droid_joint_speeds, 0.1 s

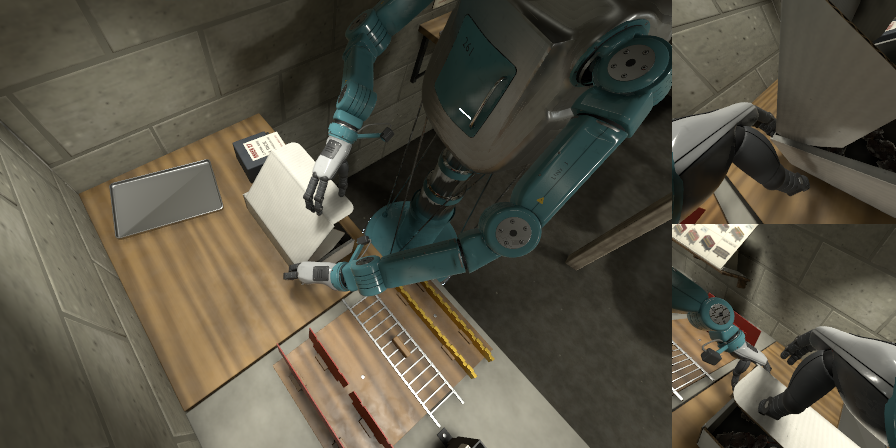R joints 50 6 -67 85 23 -51 47, 495 127 243, 8 35 -93, 85 46 25, 71, tips 15 4 124, 21 89 125, 4 89 125. L joints 43 27 -58 45 95 -24 -31, 573 214 57, 4 -30 -95, -94 30 -14, 71, tips 15 -4 124, 21 -89 126, 4 -89 125. Torso joints 444. Base. Camera 665 520 899, -22 -44 -87, -94 33 6

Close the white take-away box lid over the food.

[-0.22, 0.07, -0.04, 0.06, -0.21, 0.11, 0.06, 0.26, 0.000, 0.000, 0.000, 0.000, 0.000, 0.000, 0.000, 0.000, 0.000, -0.03, 0.04, 0.00, 0.06, -0.02, 0.02, 0.03, 0.26, 0.000, 0.000, 0.000, 0.000, 0.000, 0.000, 0.000, 0.000, 0.000, 0.000, 0.000, 0.000, 0.00]
